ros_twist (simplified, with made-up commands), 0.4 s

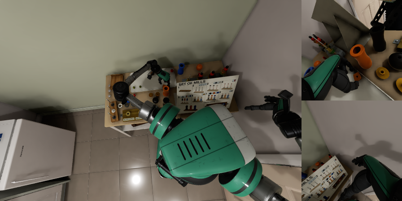R 328 -108 439, 16 52 -84, 87 -47 -13, 96, tips 15 -12 123, 21 106 124, 4 106 125, -13 107 122, -28 104 102. L 342 417 48, -9 -4 -100, -27 96 -1, 27, tips 15 -17 124, 15 -76 126, 6 -44 74, -10 -40 66, -21 -39 59. Base. Camera -104 110 1070, 24 28 -93, 59 -80 -9

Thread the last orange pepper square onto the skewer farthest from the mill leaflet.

right_twist: {linear: {x: 0.000, y: 0.000, z: 0.000}, angular: {x: 0.00, y: 0.00, z: 0.00}}
right_gripper: {position: 0.096}
right_thumb: {thumb_x: 0.000, thumb_y: 0.000, thumb_z: 0.000}
right_index: {index_x: 0.000, index_y: 0.000, index_z: 0.000}
right_middle: {middle_x: 0.000, middle_y: 0.000, middle_z: 0.000}
right_ring: {ring_x: 0.000, ring_y: 0.000, ring_z: 0.000}
right_little: {little_x: 0.000, little_y: 0.000, little_z: 0.000}
left_twist: {linear: {x: -0.001, y: 0.006, z: -0.007}, angular: {x: 0.01, y: -0.01, z: -0.01}}
left_gripper: {position: 0.028}
left_thumb: {thumb_x: 0.000, thumb_y: 0.000, thumb_z: 0.000}
left_index: {index_x: 0.000, index_y: 0.000, index_z: 0.000}
left_middle: {middle_x: 0.000, middle_y: 0.000, middle_z: 0.000}
left_ring: {ring_x: 0.000, ring_y: 0.000, ring_z: 0.000}
left_little: {little_x: 0.000, little_y: 0.000, little_z: 0.000}
cmd_vel: {linear: {x: 0.000, y: 0.000}, angular: {z: 0.000}}
